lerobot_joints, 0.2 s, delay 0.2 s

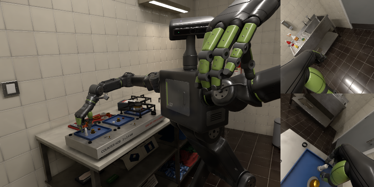R joints 65 84 -68 115 82 -49 7, 447 -345 969, 4 1 -100, 91 42 4, 14, tips 15 27 125, 15 67 126, 6 43 72, -10 40 64, -22 40 57. L joints 27 115 16 100 115 -90 16, 325 427 1301, 0 0 -100, -100 0 0, 96, tips 15 12 123, 21 -106 124, 4 -106 125, -13 -107 122, -28 -104 102. Torso joints 429. Base. Camera 598 635 1350, -44 -87 -21, -88 46 -6
{"right_j1.pos": 64.6, "right_j2.pos": 84.5, "right_j3.pos": -68.4, "right_j4.pos": 114.8, "right_j5.pos": 81.7, "right_j6.pos": -48.7, "right_j7.pos": 6.5, "right_grip.pos": 14, "right_thumb_x.pos": 15.0, "right_thumb_y.pos": 26.7, "right_thumb_z.pos": 124.6, "right_index_x.pos": 15.4, "right_index_y.pos": 67.2, "right_index_z.pos": 125.6, "right_middle_x.pos": 6.3, "right_middle_y.pos": 43.4, "right_middle_z.pos": 72.4, "right_ring_x.pos": -10.1, "right_ring_y.pos": 40.0, "right_ring_z.pos": 64.2, "right_little_x.pos": -21.8, "right_little_y.pos": 39.5, "right_little_z.pos": 56.9, "left_j1.pos": 26.6, "left_j2.pos": 114.6, "left_j3.pos": 15.8, "left_j4.pos": 100.3, "left_j5.pos": 114.6, "left_j6.pos": -89.7, "left_j7.pos": 15.9, "left_grip.pos": 100, "left_thumb_x.pos": 15.0, "left_thumb_y.pos": 12.0, "left_thumb_z.pos": 123.1, "left_index_x.pos": 21.1, "left_index_y.pos": -105.7, "left_index_z.pos": 124.2, "left_middle_x.pos": 4.0, "left_middle_y.pos": -106.2, "left_middle_z.pos": 125.3, "left_ring_x.pos": -12.5, "left_ring_y.pos": -106.9, "left_ring_z.pos": 121.5, "left_little_x.pos": -28.1, "left_little_y.pos": -104.4, "left_little_z.pos": 102.2, "t1.pos": 429.4, "forward.pos": 0.0, "left.pos": 0.0, "turn_left.pos": 0.0}

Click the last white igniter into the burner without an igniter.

{"right_j1.pos": 65.6, "right_j2.pos": 84.5, "right_j3.pos": -67.5, "right_j4.pos": 114.9, "right_j5.pos": 82.7, "right_j6.pos": -50.4, "right_j7.pos": 6.4, "right_grip.pos": 14, "right_thumb_x.pos": 14.8, "right_thumb_y.pos": 26.8, "right_thumb_z.pos": 124.6, "right_index_x.pos": 15.3, "right_index_y.pos": 66.6, "right_index_z.pos": 125.5, "right_middle_x.pos": 6.2, "right_middle_y.pos": 43.3, "right_middle_z.pos": 74.2, "right_ring_x.pos": -10.2, "right_ring_y.pos": 40.1, "right_ring_z.pos": 65.4, "right_little_x.pos": -21.8, "right_little_y.pos": 39.2, "right_little_z.pos": 59.2, "left_j1.pos": 26.6, "left_j2.pos": 114.6, "left_j3.pos": 15.7, "left_j4.pos": 100.3, "left_j5.pos": 114.6, "left_j6.pos": -89.7, "left_j7.pos": 15.9, "left_grip.pos": 100, "left_thumb_x.pos": 15.0, "left_thumb_y.pos": 12.0, "left_thumb_z.pos": 123.1, "left_index_x.pos": 21.1, "left_index_y.pos": -105.6, "left_index_z.pos": 124.2, "left_middle_x.pos": 4.0, "left_middle_y.pos": -106.2, "left_middle_z.pos": 125.3, "left_ring_x.pos": -12.6, "left_ring_y.pos": -106.9, "left_ring_z.pos": 121.5, "left_little_x.pos": -28.2, "left_little_y.pos": -104.4, "left_little_z.pos": 102.2, "t1.pos": 429.4, "forward.pos": 0.0, "left.pos": 0.2, "turn_left.pos": 0.0}
